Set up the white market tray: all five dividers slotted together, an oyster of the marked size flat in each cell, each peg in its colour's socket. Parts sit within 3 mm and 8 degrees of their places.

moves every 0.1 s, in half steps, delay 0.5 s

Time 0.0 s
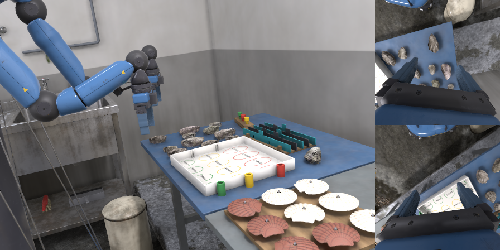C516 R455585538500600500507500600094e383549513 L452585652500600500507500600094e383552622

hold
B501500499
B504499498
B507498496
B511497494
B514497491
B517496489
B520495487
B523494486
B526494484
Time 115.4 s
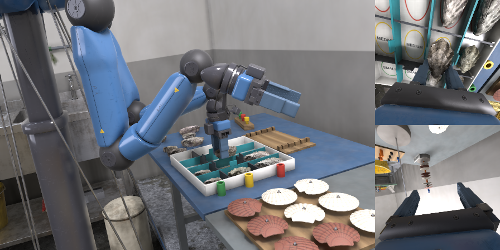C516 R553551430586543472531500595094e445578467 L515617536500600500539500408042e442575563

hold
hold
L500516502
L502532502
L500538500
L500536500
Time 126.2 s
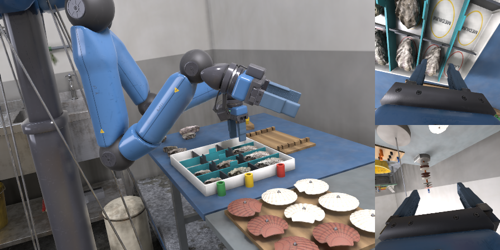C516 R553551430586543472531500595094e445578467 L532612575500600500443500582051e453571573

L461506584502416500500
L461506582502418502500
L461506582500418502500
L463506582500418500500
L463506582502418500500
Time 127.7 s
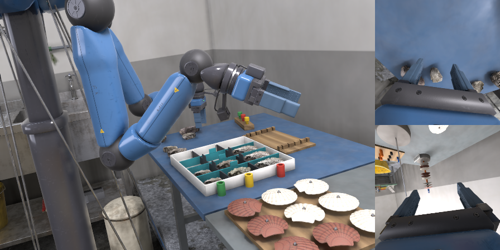C516 R553551430586543472531500595094e445578467 L498617653500600500492500400069e443571596

L493500514
L498500502500498500500
hold
hold
hold
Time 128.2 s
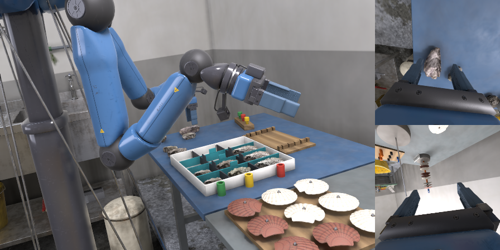C516 R553551430586542472531500595094e445578467 L489618672500600500535500406069e444567606

L502518498
L503536497
L502542498
L500540500500500500488
L500534500
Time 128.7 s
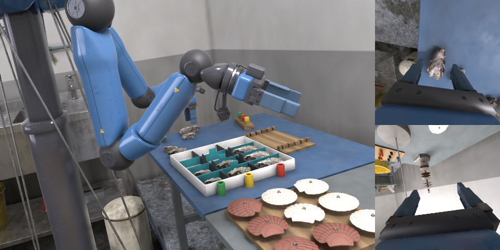C516 R553551430586543472531500595094e445578467 L489618672500600500536500407069e444567607

L500524500
L500512500
hold
hold
L500498500500502500486
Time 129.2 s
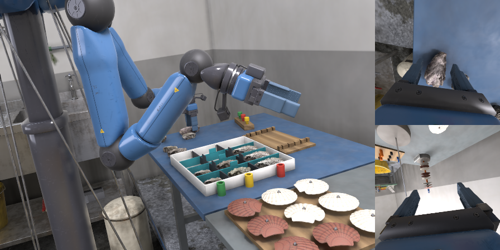C516 R553551430586543472531500595094e445578467 L489629672500600500536500407057e444567606

L500500500
hold
hold
L500500500500500500495
hold
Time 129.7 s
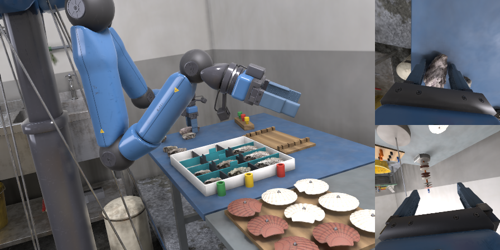C516 R553551430586543472531500595094e445578467 L489630672500600500535500406048e444567606

hold
L501480496500504500500
L507464484500514500500
L521464456500538500500
L533472427500562500500
L537482416500576500500
L537490418500582500500
L537494424498582500500
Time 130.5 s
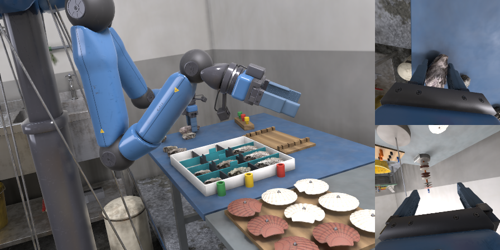C516 R553551430586542472531500595094e445578467 L491625669500600500527500404048e444568605

L533494427498582500500
L532494432498582500500
L530494432500582500500
L531494434500584500500
L531494434498584500500
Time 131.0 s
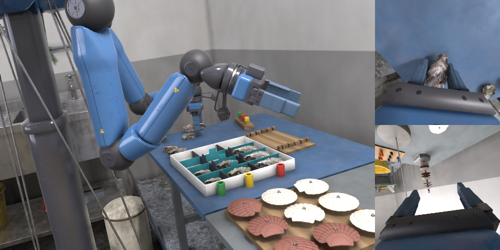C516 R553551430586543472531500595094e445578466 L500622649500600501462500408048e443572594

L531494434498582500500
L531494434500582500500
L531494434500582500500
L530494432498582500500
L532494430498584500500
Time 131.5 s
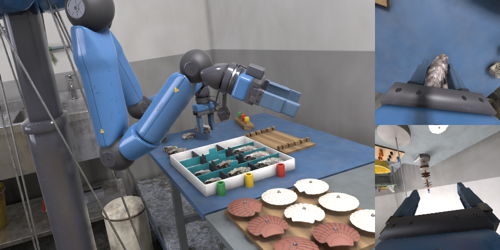C516 R553551430586543472531500595094e445578467 L509620628500600500404500471048e442574586

L535492427500584500500
L536492422500582500500
L537492418498580500500
L538494420498572498500
L533496427500558498500
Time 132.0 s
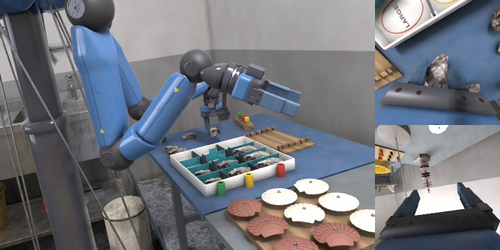C516 R553551430586543472531500595094e445578467 L517619611500600500409500541048e444574581

L523500448500534500500
L516502468500512500500
L507500486
hold
hold
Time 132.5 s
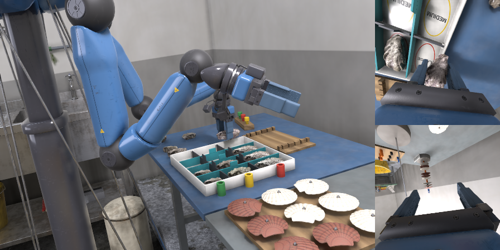C516 R553551430586543472531500595094e445578467 L527618589500600500458500591048e449573576

hold
hold
hold
hold
L500516500
